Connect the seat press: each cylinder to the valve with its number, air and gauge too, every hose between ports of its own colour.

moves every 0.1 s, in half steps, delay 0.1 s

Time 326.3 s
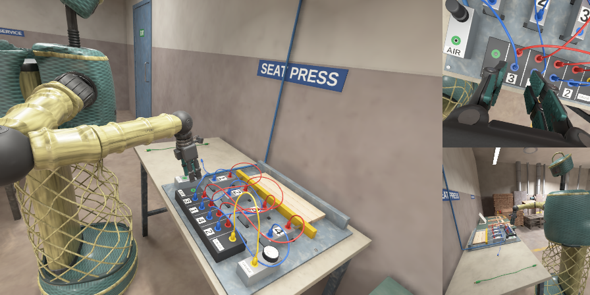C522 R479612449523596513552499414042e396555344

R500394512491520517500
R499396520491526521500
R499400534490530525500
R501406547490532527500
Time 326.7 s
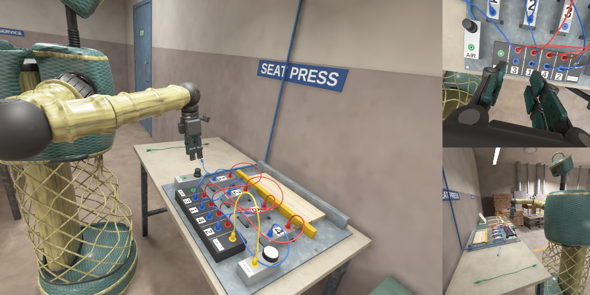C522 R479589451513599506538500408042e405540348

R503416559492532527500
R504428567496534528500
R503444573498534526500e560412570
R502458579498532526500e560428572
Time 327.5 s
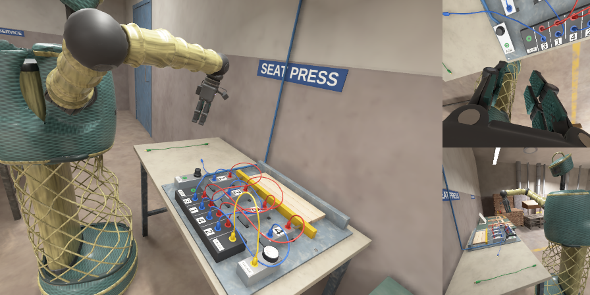C522 R480563481473596502490499401042e432499377

R505498590510532528500e544486555
R505500590510534526500e541496549
R505502588512534526500e538504542
R507502590515534524500e535508536
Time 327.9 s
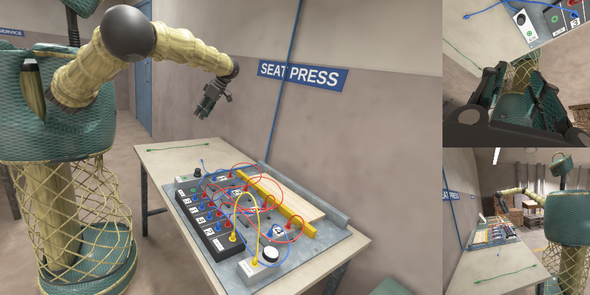C522 R481562501456589515465499406042e442495391

R507506590517534523500e532514531
R505512588517534523500e531522525
R507518588517534523500e530530519
R508522584519534521500
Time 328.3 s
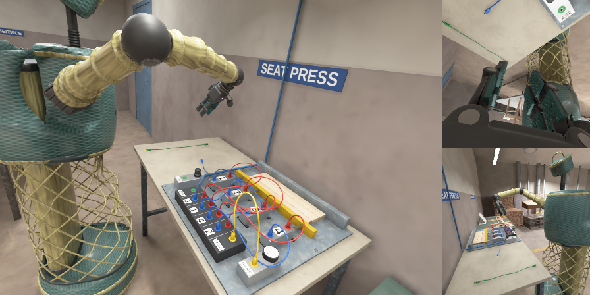C522 R482563520447577536443499418042e450497399

R506532580522534517500
R507542578522534515500
R505558574524534516500e527562498
R506572568524534516500e527578492
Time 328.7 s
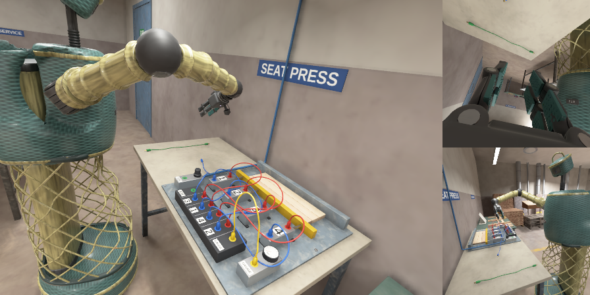C522 R483570539449562559425499434042e456504403

R508584556526534514500
R507592546527536512500
R503596533525534510500
R501600522523530507500e507602477
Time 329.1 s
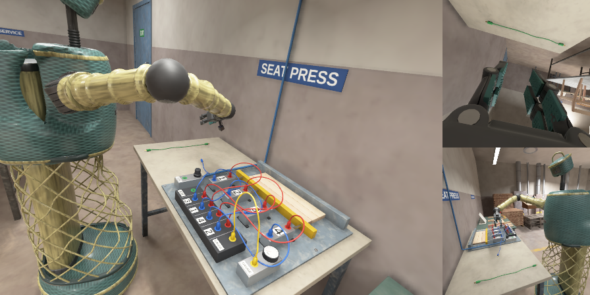C522 R485587552460544580411500455042e462522402

R502606514519524505500
R502610510514518504500
R501610506
R499610504502504498500
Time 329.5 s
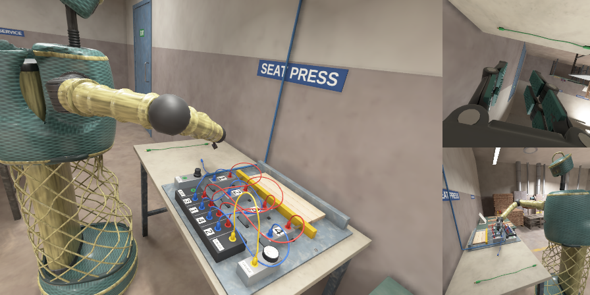C522 R485610556473531591404499471042e464544400

R497608504
R497600504500502500500e502574510
R499582504
R500560502
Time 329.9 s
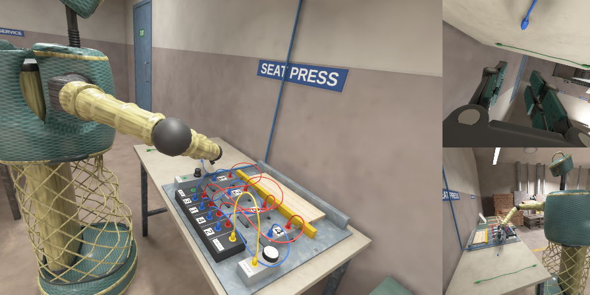C522 R485633557474530592404500473042e466561403

R500528502
hold
R498500502
hold
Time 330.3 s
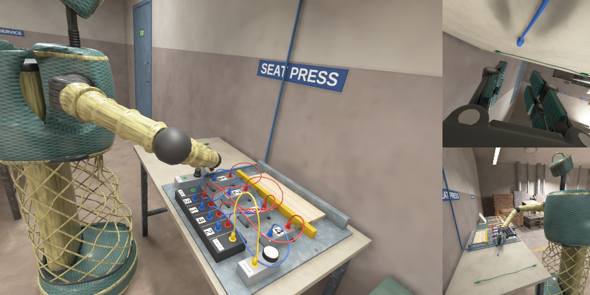C522 R485641558475530592404500473042e466567404

hold
R500502502500500500486
R498510512
R496522524
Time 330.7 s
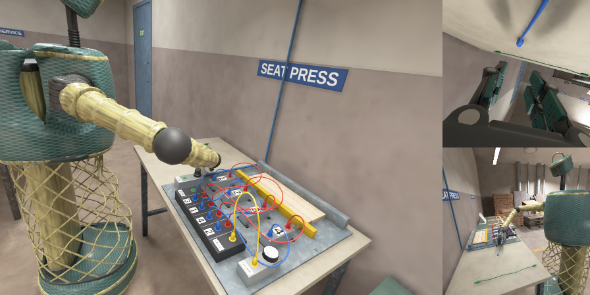C522 R485641558475530592404500474037e466567404

R495534536500502500500
R496540540
R494540538502502500500
R495532532
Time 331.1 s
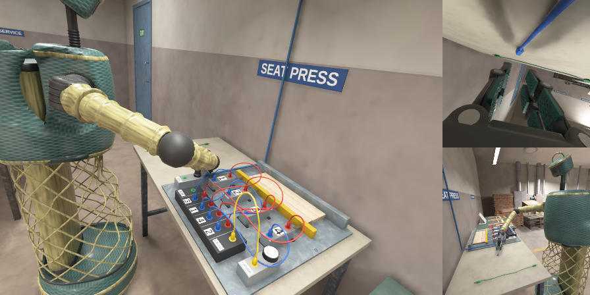C522 R484648565475530592403500474028e469573411

R494526525500502500500
R499520518
R500514514
R498510512
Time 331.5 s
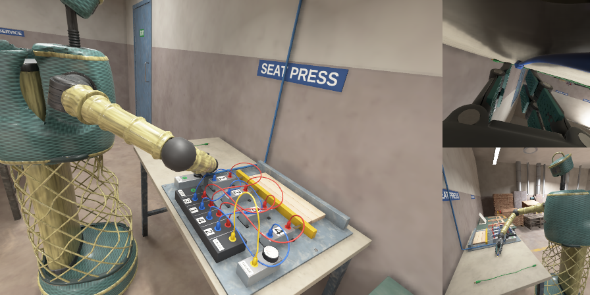C522 R483654571476529593403499475028e470579416

hold
R500502502
hold
hold
